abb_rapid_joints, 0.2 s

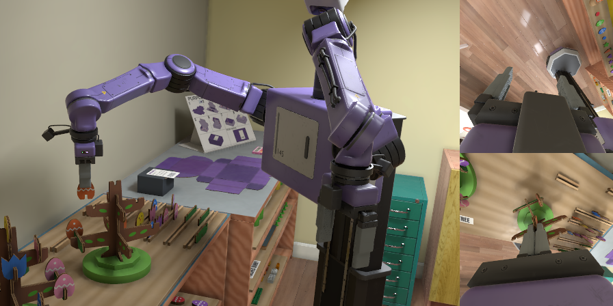R joints 113 24 53 64 85 100 10, 619 -228 1059, -4 -14 -99, -16 -98 15, 5. L joints 155 -14 -57 118 53 -74 -48, 333 484 1149, 0 0 -100, 0 -100 0, 94. Torso joints 818. Base. Camera 922 1194 1560, -44 -86 -27, -90 44 6
T_ROB_R: MoveAbsJ [113.3,23.8,52.9,64.3,85.1,100.0,9.6], vmax, fine, tool0;
T_ROB_R: g_MoveTo 5.4;
T_ROB_L: MoveAbsJ [155.3,-13.9,-56.7,117.8,52.5,-74.2,-47.8], vmax, fine, tool0;
T_ROB_L: g_MoveTo 94.0;
Set_torso [817.6];
Set_base [0.0,0.0,0.0];

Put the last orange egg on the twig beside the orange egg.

T_ROB_R: MoveAbsJ [110.3,17.6,53.8,57.8,85.7,100.6,4.3], vmax, fine, tool0;
T_ROB_R: g_MoveTo 0.4;
T_ROB_L: MoveAbsJ [155.3,-13.9,-56.7,117.8,52.5,-74.3,-47.8], vmax, fine, tool0;
